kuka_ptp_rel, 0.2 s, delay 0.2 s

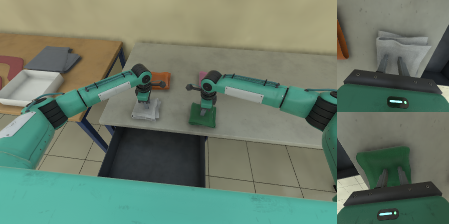R joints 71 29 -94 87 73 -76 -25, 610 -128 829, 0 -1 -100, 100 -9 1, 29. L joints 56 31 -70 85 62 -88 -43, 626 171 828, 0 -1 -100, -100 4 0, 29. Torso joints 690. Base. Head 6 54. Camera 129 7 1471, 58 6 -81, 10 -100 0

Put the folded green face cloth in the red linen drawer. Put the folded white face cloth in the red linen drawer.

R: PTP_REL {A1 -0.11, A2 -0.28, A3 -0.07, A4 0.61, A5 -0.28, A6 -0.14, A7 0.67}
L: PTP_REL {A1 -0.34, A2 0.47, A3 -0.01, A4 0.85, A5 -0.11, A6 0.03, A7 0.36}
